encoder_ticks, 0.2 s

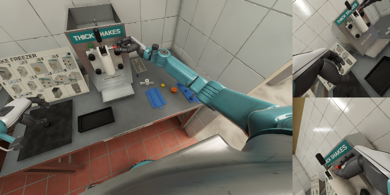R joints 50 24 -37 71 136 -31 -14, 637 -62 1061, 0 100 -1, 96 0 27, 3, tips 16 33 124, 17 58 126, 6 45 62. L joints 32 80 -40 140 25 -53 64, 449 277 969, 31 -5 -95, -94 16 -31, 36, tips 16 -21 124, 24 -72 125, 6 -72 125. Torso joints 300. Base. Camera 138 -25 1344, 53 -20 -82, -35 -94 0
2620,2322,1628,2856,3598,1699,1891,3,16,33,124,17,58,126,6,45,62,2411,2959,1591,3642,2332,1441,2772,36,16,-21,124,24,-72,125,6,-72,125,300,0,0,2048

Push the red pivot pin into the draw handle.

2620,2312,1622,2859,3591,1711,1894,0,18,50,119,19,42,119,6,45,62,2411,2959,1591,3642,2332,1441,2772,36,16,-21,124,24,-72,125,6,-72,125,300,0,0,2048
